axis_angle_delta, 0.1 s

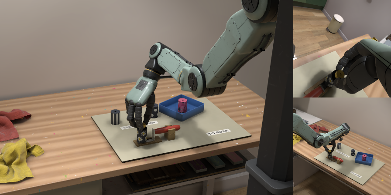R 609 88 94, 0 -1 -100, -43 90 0, 18, tips 19 37 149, 31 73 150, 8 73 150, -13 48 73. Base. Camera -833 725 933, 83 -37 -42, -40 -92 2

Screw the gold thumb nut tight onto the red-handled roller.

position: 0.0 0.0 -0.1; rotation: 0.01 -0.03 -1.00 18.8; gripper: 0.3; thumb: 0.1 0.9 -0.2; index: -0.1 -0.5 -0.2; middle: 0.0 -0.4 -0.1; ring: 0.0 0.1 -0.2
